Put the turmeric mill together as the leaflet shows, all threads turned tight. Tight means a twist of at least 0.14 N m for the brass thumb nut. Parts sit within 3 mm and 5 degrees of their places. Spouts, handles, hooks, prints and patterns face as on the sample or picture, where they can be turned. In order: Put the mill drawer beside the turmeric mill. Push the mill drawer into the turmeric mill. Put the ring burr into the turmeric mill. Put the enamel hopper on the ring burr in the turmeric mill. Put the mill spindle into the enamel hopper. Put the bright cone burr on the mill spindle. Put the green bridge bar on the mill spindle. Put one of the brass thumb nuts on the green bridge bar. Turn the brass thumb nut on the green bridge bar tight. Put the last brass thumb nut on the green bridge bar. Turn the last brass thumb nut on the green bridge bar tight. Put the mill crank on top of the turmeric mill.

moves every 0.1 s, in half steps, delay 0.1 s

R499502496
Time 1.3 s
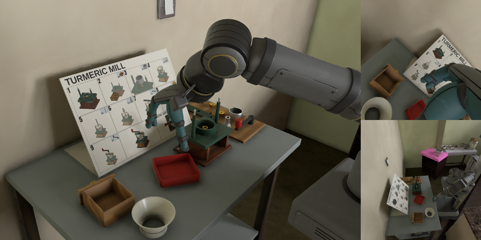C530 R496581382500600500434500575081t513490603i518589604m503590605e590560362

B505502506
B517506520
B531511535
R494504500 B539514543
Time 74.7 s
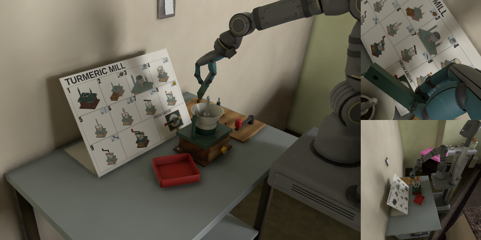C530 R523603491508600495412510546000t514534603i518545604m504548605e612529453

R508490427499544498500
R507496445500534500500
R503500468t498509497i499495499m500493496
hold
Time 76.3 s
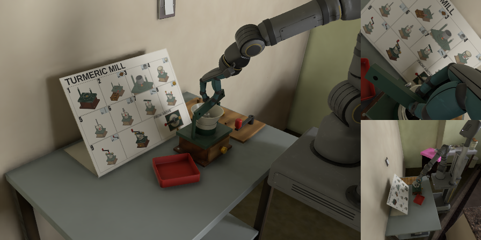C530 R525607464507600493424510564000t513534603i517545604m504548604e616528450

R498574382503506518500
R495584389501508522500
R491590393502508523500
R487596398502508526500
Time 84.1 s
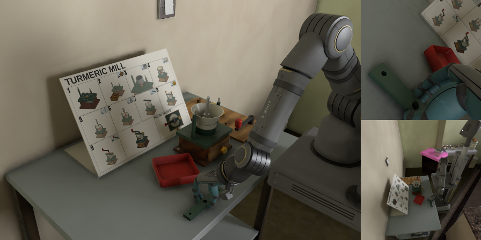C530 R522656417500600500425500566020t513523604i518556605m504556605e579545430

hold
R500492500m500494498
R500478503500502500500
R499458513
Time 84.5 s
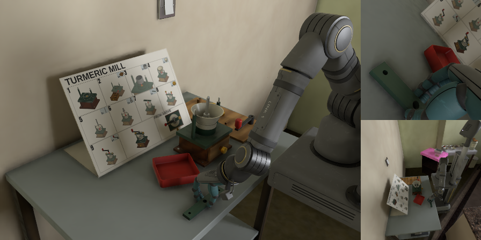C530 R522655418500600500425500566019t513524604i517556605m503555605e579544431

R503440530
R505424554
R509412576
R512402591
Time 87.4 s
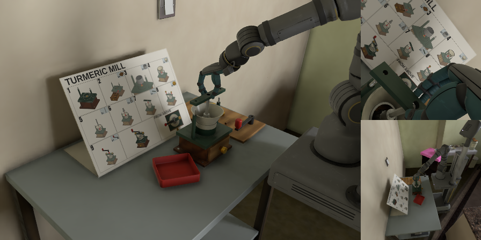C530 R524608481501600503423499564019t512524604i517555605m503556605e616528450

R502528496
R499524496
R499516496
R500508497
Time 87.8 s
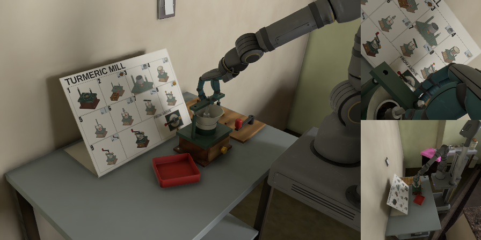C530 R524612481501600503423499564019t512524604i517555605m503556605e614528451

hold
hold
hold
R500506497
R499514496
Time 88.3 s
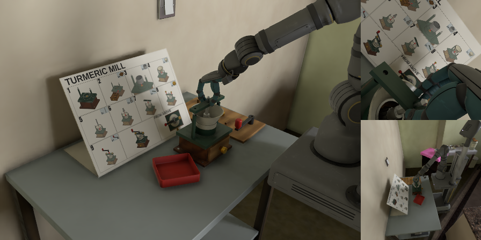C530 R524613481501600503423499564019t512524604i517555605m503556605e613528451

R500518497
R500518497
R500512497
hold
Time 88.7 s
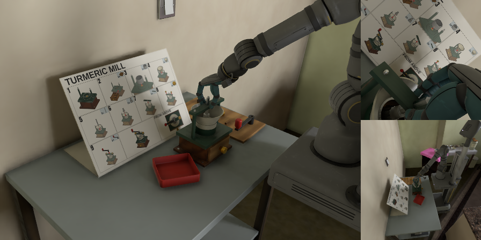C530 R524616481501600503423499564019t512524604i517555605m503556605e611529451

hold
Rt500514496m500493497
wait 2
Rt500507498i500495499m500497499
Rt501500500i500501500m501500500
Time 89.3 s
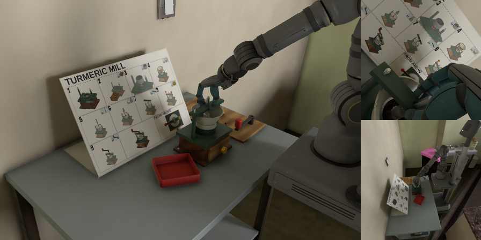C530 R524617481501600503423499564020t512523604i517556605m503556605e611529451

Rt500499500m500501500
Rt500499500i500502500m500502500
Rt500499500i500502500m500502500
Rt500498500i500503500m500503500
Rt500495500i500505500m500505500
Ri500504500
hold
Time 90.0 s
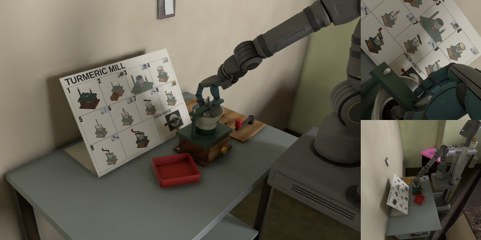C530 R524617481501600503423499564028t512520604i517560605m503560605e611529451

hold
R500478497
R500456497500498500500
R499440496
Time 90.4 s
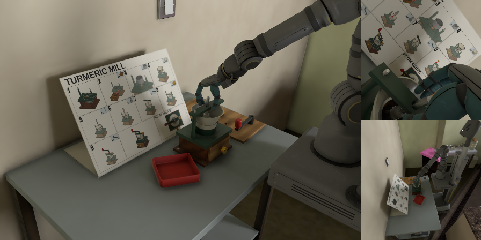C530 R524614481501600503423499564033t512517604i517562605m503563605e613528451

R500438497500496500500
R504452505500494500500
R510466517500488500500
R520486537500476500500
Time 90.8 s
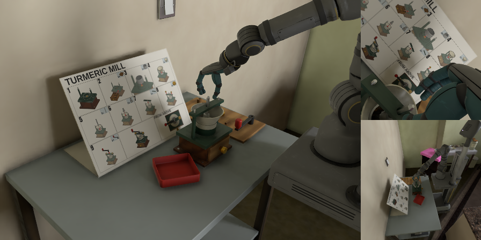C530 R525606482500600503421499562033t512517604i517562605m503563605e618528450

R526498555500464500500
R530510567500456500500
R532518573500452500500t501497500i500502500m500502500
R533526575500450500500t501496500i500503500m500503500
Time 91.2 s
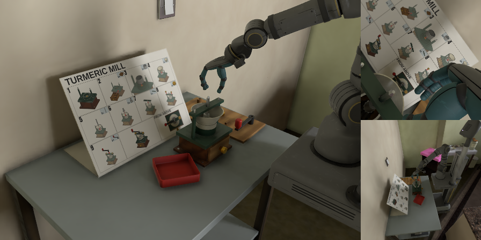C530 R529606493500600501410500543034t512516604i517563605m503563605e620528453

R532530573500450500500
R529534573501450502500t500498500
R525536571501448502500e399510497
R522538571502448503500e376522500
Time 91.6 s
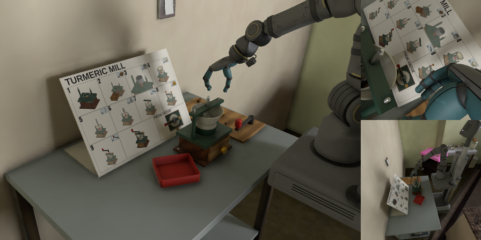C530 R535613505502600500401502517040t513513604i517565605m503565605e611529455

R518540569502448506500e368534513
R520546567502448506500
R521550566501448504500
R522554563501450502500
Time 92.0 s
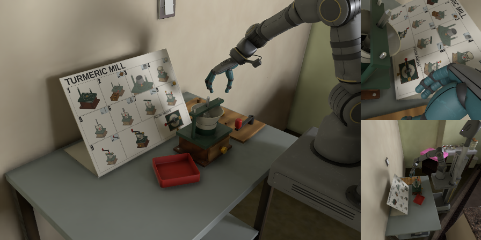C530 R538620516500600501401500487040t513513604i517565605m503566605e591535459

R522556563500450500500
R522556561500450500500
R522558561500450500500
R522558561500450500500
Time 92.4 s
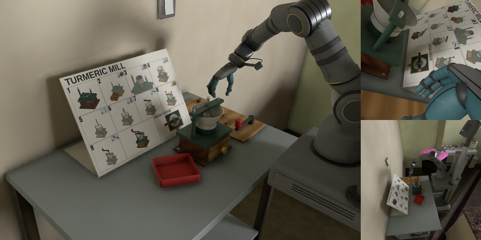C530 R541628526500600500407500463040t513513604i517565605m503566605e582543468

R521558559500452500500
R518556549500456500500
R514552537500462500500
R509536518500476500500e490550537
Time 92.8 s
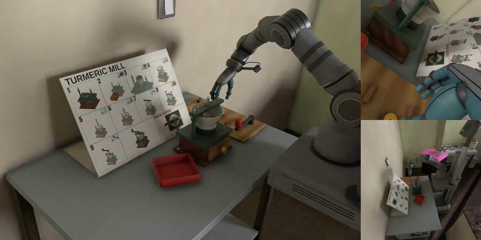C530 R544637535500600500420500440040t513513604i517565605m503566605e577555482

R506520508
hold
R500500497
hold
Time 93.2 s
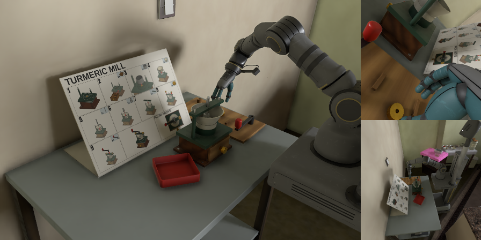C530 R545641537500600500425500434040t513513604i517565605m503566605e576561487

hold
hold
hold
R500496497
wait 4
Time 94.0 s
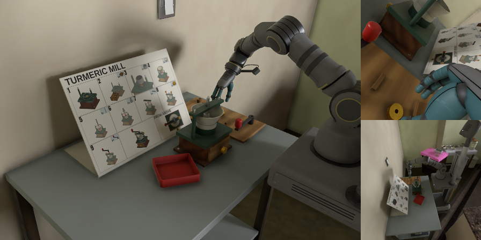C530 R545641537500600500425500434040t513513604i517565605m503566605e576561486

R500518497
R503534498502498499500
R505548496
R504552495t500503500i500497500m500497500
R502548496t500505500i500495500m500495500
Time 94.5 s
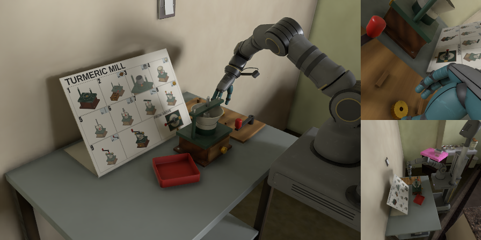C530 R545645537500600500425500433040t513513604i517565605m503566605e575563487

R502542496t500505500m500495500
R500528497t500505500i500495500m500494500
Rt500504500i500495500m500494500
R500504497t500504500m500494500
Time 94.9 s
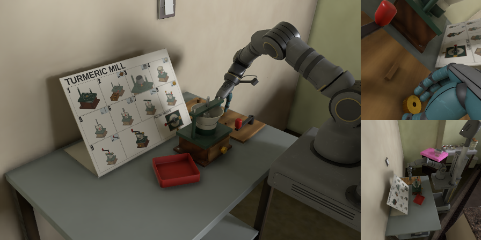C530 R545653537500600500426500433028t513519604i517559605m503559606e574566489

Rt500504500i500495500m500494500
Rt500504500i500495500m500494500
Rt500499500i501500500m500494500
Rt500505499i500498499m500499499
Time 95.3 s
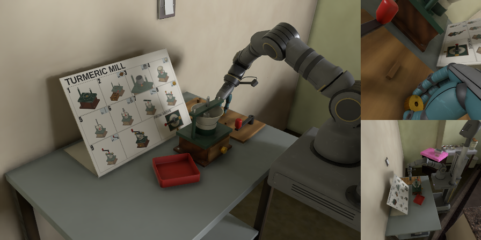C530 R545653537500600500426500433021t513521605i517555606m503552606e574566489

Rt501513497i500493498m501498498
Rt501520494i499489497m501496497
Rt501518495
R502490496t501518494i499488496m500493497
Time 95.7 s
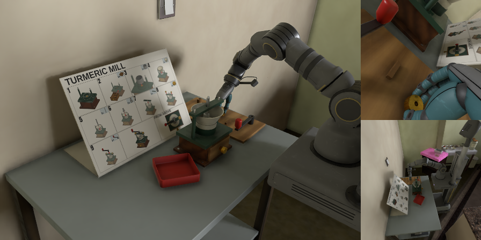C530 R545653537500600500426500433019t513523604i518555605m504553605e574566489

R501476494i500487496
R499458486500498500500
R494444472500494500500t502518494e498468474
R491428454500484500500t502519494m500493497e498458460
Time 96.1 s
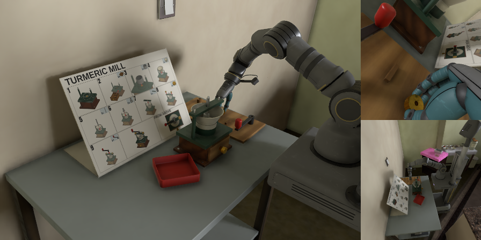C530 R545649536500600500426500433018t513523604i518555605m503552605e575563487

R488416437500474500500
R487406425500466500500t501513496i499491497m501494498
R486398421500460500500t501515496i499489497
R485396419500458500500t502518495i499488496m501493498
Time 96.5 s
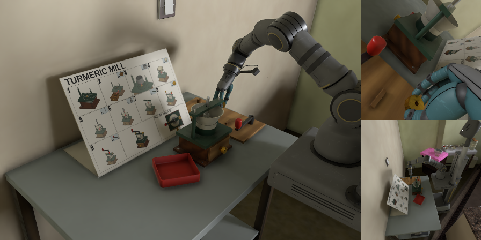C530 R544637528500600501434500425018t513523604i519554605m503552605e575556480

R482396419499458498500t502520493i498487495
R480400415499458498500m500493497e518456447
R476406411499458498500e518462447
R473420403500460500500e516466448
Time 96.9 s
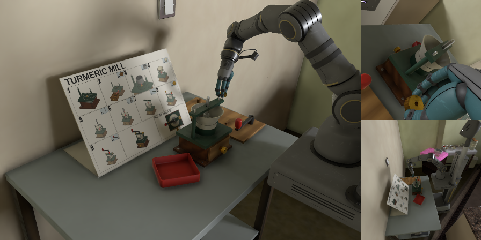C530 R541620515500600501454501411018t513523604i517554605m503552606e579546471

R471436397500460500500
R473458403498466501500
R478480419498474501500
R487496445499484498500
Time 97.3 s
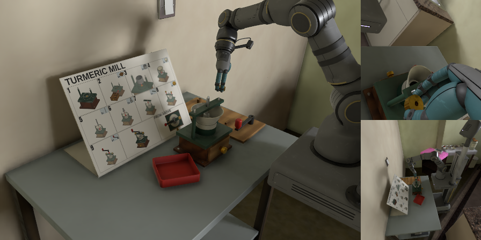C530 R536609498500600501476501403018t513523604i517554605m503552605e583540461

R492502469
R497502485500496500500
hold
hold
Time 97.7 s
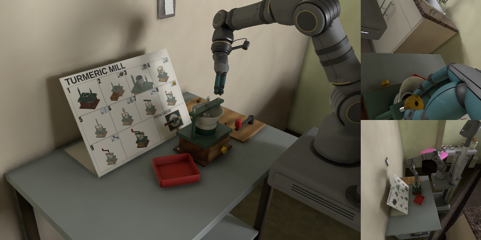C530 R535609493500600500482500402018t513523604i517554605m503552605e583540460

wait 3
R500500497
hold
hold
R500508497
R500516497
R502520496
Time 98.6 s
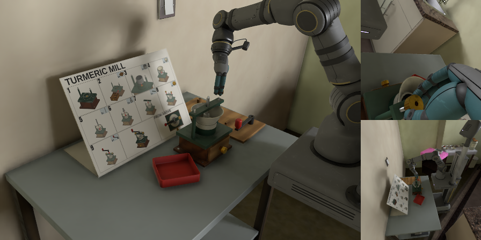C530 R534609493500600500482500402018t513523604i517554605m503552605e583540460

R502518496
R502516496
R500516497
hold
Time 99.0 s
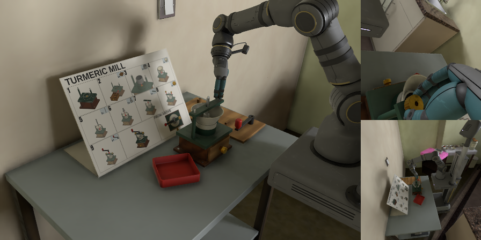C530 R535613493500600500482500402018t513523604i517554605m503552605e582540460

hold
hold
R499502496500544500500
R500502497500590500500e548468477
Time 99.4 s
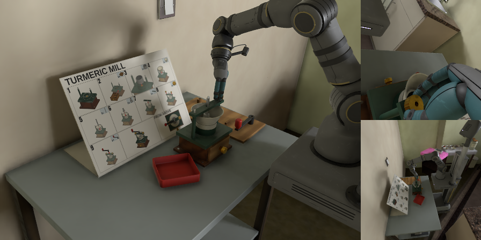C530 R535614493500600500482500402018t513522604i517554605m503552605e582540460

R500500497500626500500
R500500497500638500500
R500500497498642501500
R503500498498640501500
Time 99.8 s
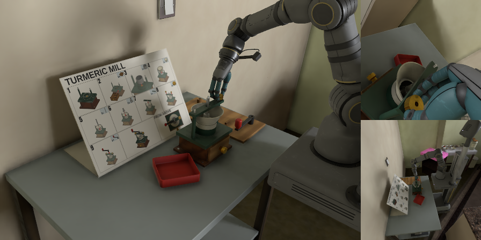C530 R535614493500600501424501435018t513522604i517554605m503551605e598532455

R503502498498630501500t501520494
R503502498500616500500
R502502496500604500500
R502500496501592502500
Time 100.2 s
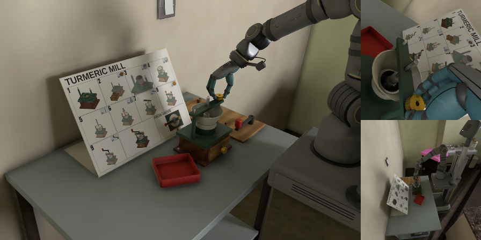C530 R535614493501600500400501494018t512524604i517555605m503553605e614529455

R502500496502584503500
R502500496501578502500
R501500494501576502500
R502500496502580499500
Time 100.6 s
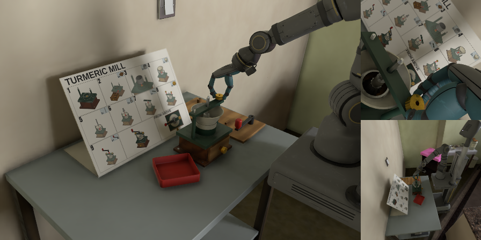C530 R535614493500600499409501543018t512524604i517555605m503553605e621528453

R502502496502586499500
R502500499502594499500
R502500499502610499500
R502500499504626499500t503517494i500484495m501490496
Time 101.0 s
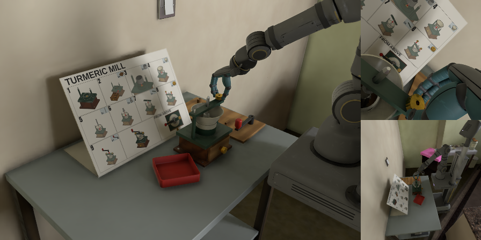C530 R535614493500600498438501579018t511525604i517556605m503554606e617528449

R502500499503636498500
R502500499503642498500
R500500497502644499500
R502500496502636499500t502513496i500490497m500494498
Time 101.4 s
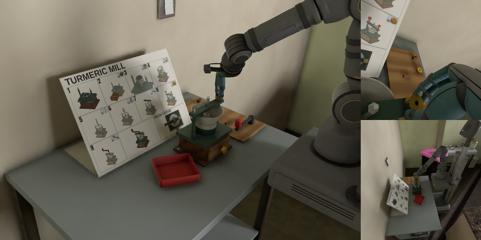C530 R535614494499600499516501599018t512523604i517555605m504553605e600531454

R502500496502598496500t501504499i500498499m500499499
R501500494500556497500t501500500i500501500m500501500
R502500496500524497500t500499500i500502500m500502500
Rt500499500i500502500m500502500
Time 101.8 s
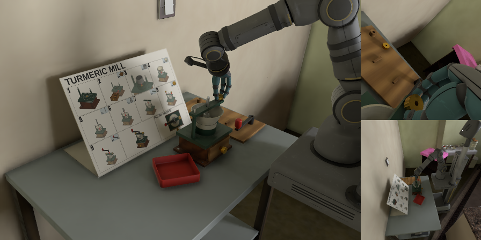C530 R535614493499600500563501577021t513522604i518556605m503554605e591535457

R500500497t499498500i500502500m500503500
Rt499495500i500505500m500507500
Ri500504500
Rt500497500i500502500
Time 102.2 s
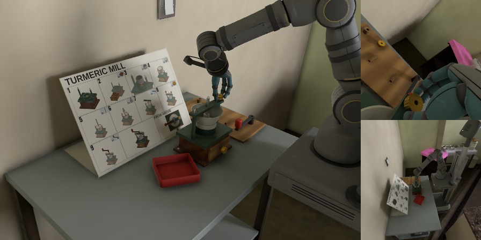C530 R535614493500600500565500576026t512520604i518559605m503558605e591535458

R500500497500472500500
R500500497500428500500
R500498497501388502500
R500498497501366502500
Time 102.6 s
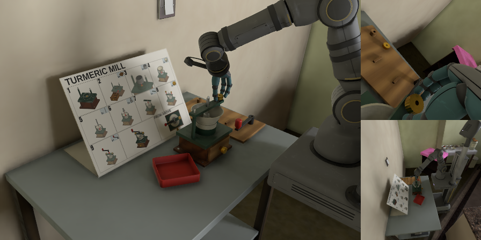C530 R535614493500600499554501584032t512517604i518561605m503562605e593534457

R500498497500360500500
R500500497502358499500
R502500496503368500500
R501498494501384502500
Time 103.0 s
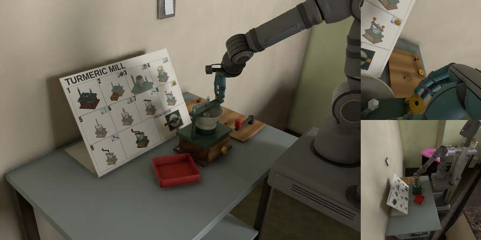C530 R535614494500600499481501598032t512517604i518561605m503562605e610529451

R499498496501398502500
R499498498501410502500
R499498498501416502500
R500496500501420502500
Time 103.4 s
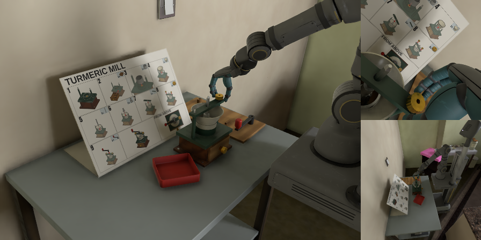C530 R535614493501600499423501564032t512517604i518561605m503562605e619528450

R500498500501422502500
R499498498501420502500
R498500497501412502500
R498498497502404503500
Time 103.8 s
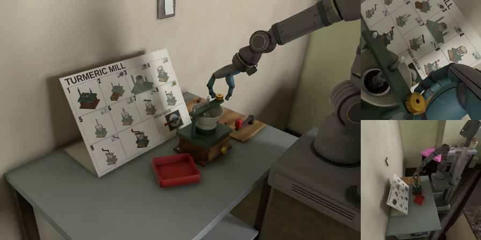C530 R536614493502600499405502531032t512517604i518561605m503562605e620528453

R496494498501392504500
R494494499501378504500e374518498
R494494499501364504500
R496496498501358504500
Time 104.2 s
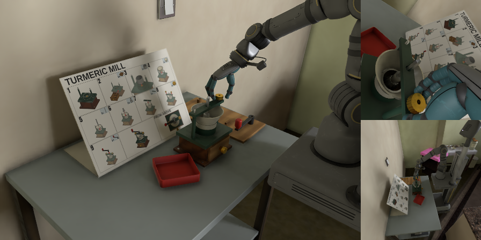C530 R535614494502600500406502465032t512517604i518561605m503562605e602531455

R499498496500354503500
R504500495498356501500e387562536
R504502495497384500500
R504500495497428500500
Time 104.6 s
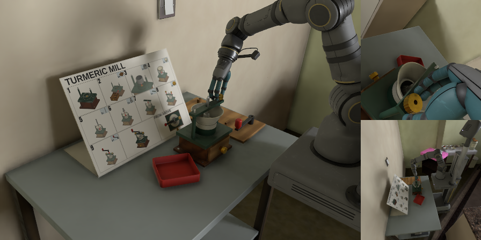C530 R535613494500600501461501408032t512517604i518561605m503562605e583539459

R502500496
Rt500501500m500499500
Rt500505500i500496500m500495500
hold
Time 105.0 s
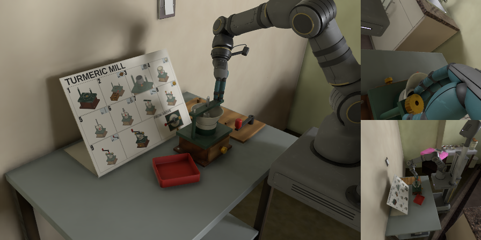C530 R535614494500600500481500402032t512517604i518561605m503561605e581541460

Rt500504500i500496500m500496500
Rt500503500i500499500m500499500
Rt501509498i500495499m500497499
Rt502516495i499490497m500495498
Rt502518494i499488497m500494498
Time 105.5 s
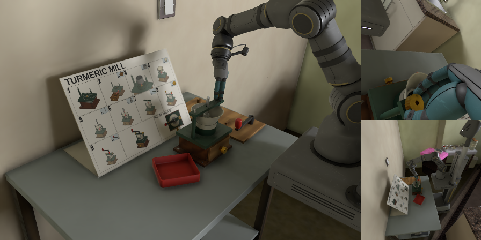C530 R535614494500600500481500402020t513523604i518557605m503556605e581541460

Ri499488497m500494498
R501498494500528500500t502517494
R499498496500570500500i500488496
R500498497500610500500t502518494
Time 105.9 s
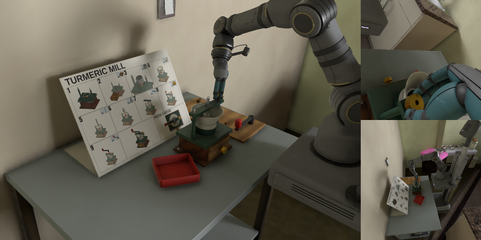C530 R535614494500600500468500405018t513524604i518556605m503554604e583539459

R500498497500632500500
R500498497500640500500
R502500496498642501500
R502500496498634501500
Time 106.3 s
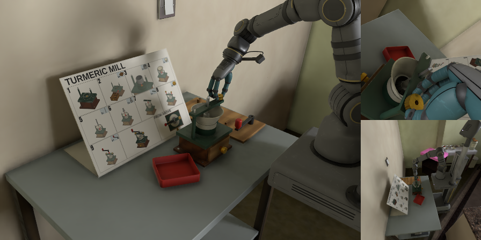C530 R535614494501600500412501453018t513524604i518555605m503554604e601531455

R502502496500622500500
R500500497500610500500
R500500497501598502500
R499498498502586503500
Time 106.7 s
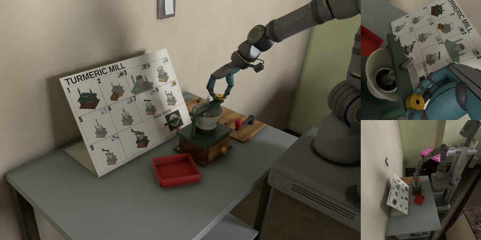C530 R535614494502600499401502510018t512525604i518556605m503555605e616529455

R498498497502580503500
R498500497501576502500
R498500497500578500500
R499500498500582500500
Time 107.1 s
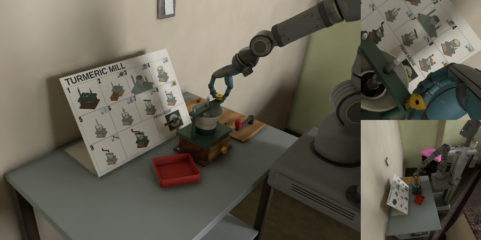C530 R535614493500600499415501552018t512525604i518556605m503555605e620528452

R499500498503586500500
R499500498503600500500
R500500500503618500500
R500500500501632502500
